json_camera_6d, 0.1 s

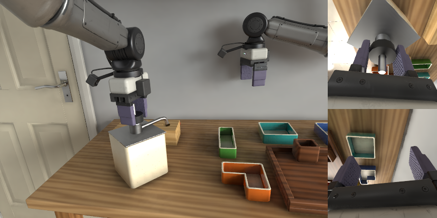R 300 -103 757, 8 94 33, -2 -33 94, 94. L -75 17 559, 8 94 33, 44 -33 83, 45. Base. Camera 361, -8 -94 -33
{"right": {"position": [0.300, -0.103, 0.757], "rotation": [-0.996, 0.085, 0.005, -0.023, -0.330, 0.944], "gripper": 0.094}, "left": {"position": [-0.075, 0.017, 0.559], "rotation": [-0.892, -0.076, 0.445, 0.444, -0.327, 0.834], "gripper": 0.045}, "base": [0.000, 0.000, 0.000]}

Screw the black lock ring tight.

{"right": {"position": [0.300, -0.103, 0.757], "rotation": [-0.996, 0.085, 0.005, -0.023, -0.330, 0.944], "gripper": 0.094}, "left": {"position": [-0.075, 0.018, 0.559], "rotation": [-0.723, -0.170, 0.670, 0.686, -0.290, 0.667], "gripper": 0.033}, "base": [0.000, 0.000, 0.000]}
